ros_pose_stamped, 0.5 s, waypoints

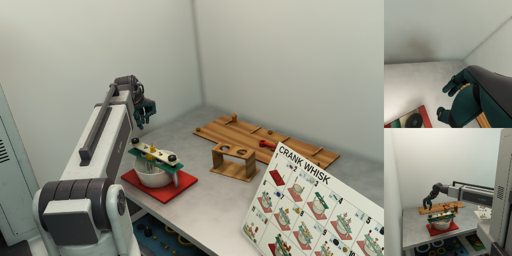R 426 539 1049, 0 0 -100, 70 72 0, 30, tips 15 25 122, 24 70 123, 7 70 123, -8 32 78, -18 32 70. Base. Camera -40 -710 1701, 42 78 -47, 84 -52 -11
pose: {position: {x: 0.4263, y: 0.5387, z: 1.0495}, orientation: {x: -0.376, y: -0.927, z: -0.001, w: 0.002}}
gripper: {position: 0.0304}
thumb: {thumb_x: 0.0151, thumb_y: 0.0246, thumb_z: 0.1220}
index: {index_x: 0.0237, index_y: 0.0695, index_z: 0.1231}
middle: {middle_x: 0.0066, middle_y: 0.0705, middle_z: 0.1226}
ring: {ring_x: -0.0084, ring_y: 0.0318, ring_z: 0.0782}
little: {little_x: -0.0176, little_y: 0.0321, little_z: 0.0697}
base: {forward: 0.0000, left: 0.0000, turn_left: 0.000}

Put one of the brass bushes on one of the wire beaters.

pose: {position: {x: 0.6135, y: 0.5961, z: 0.9890}, orientation: {x: -0.401, y: -0.916, z: -0.009, w: -0.002}}
gripper: {position: 0.0312}
thumb: {thumb_x: 0.0150, thumb_y: 0.0242, thumb_z: 0.1222}
index: {index_x: 0.0236, index_y: 0.0697, index_z: 0.1230}
middle: {middle_x: 0.0066, middle_y: 0.0709, middle_z: 0.1225}
ring: {ring_x: -0.0085, ring_y: 0.0315, ring_z: 0.0767}
little: {little_x: -0.0174, little_y: 0.0323, little_z: 0.0703}
base: {forward: 0.0001, left: 0.0000, turn_left: 0.000}
